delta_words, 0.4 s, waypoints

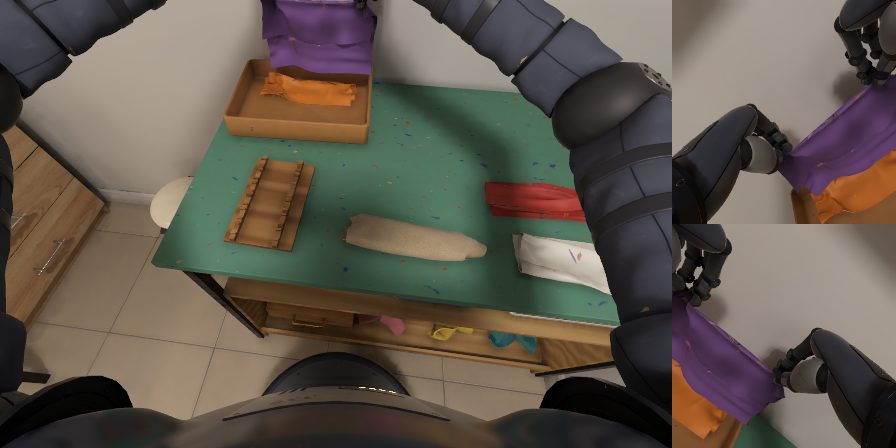R 48 241 656, -1 88 47, -10 -47 88, 0, tips 17 39 126, 22 51 126, 8 50 127, -12 47 122, -28 49 109. L -114 241 666, 8 89 46, -24 46 -85, 0, tips 8 -47 121, 18 -51 125, 3 -56 127, -12 -47 122, -28 -49 109. Base. Head 0 58. Camera 1259, 0 85 53, 100 0 0

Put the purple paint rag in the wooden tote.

R left 31 down 24 away 42 tipaway 3 cw 1t503540481i496479490m496488493r500500500l500500500 L left 32 down 24 away 49 tipaway 3 cw 1 tipright 1t511477488i502516493m502513493r500500500l500500500 B500500500 E501500
